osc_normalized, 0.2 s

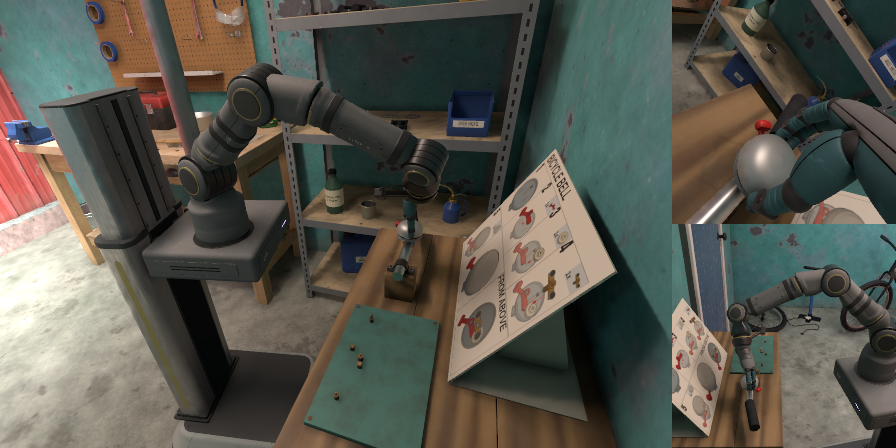R 519 -7 109, 0 0 -100, 0 100 0, 54, tips 12 5 105, 20 72 106, 5 70 106. Base. Camera 479 -676 506, -16 85 -50, 99 15 -7

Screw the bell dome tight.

[0.002, 0.004, 0.003, 0.000, 0.002, -0.495, -0.29, 0.000, 0.000, 0.000, 0.000, -0.006, 0.000, 0.000, 0.020, -0.006, 0.000, 0.000, 0.000]
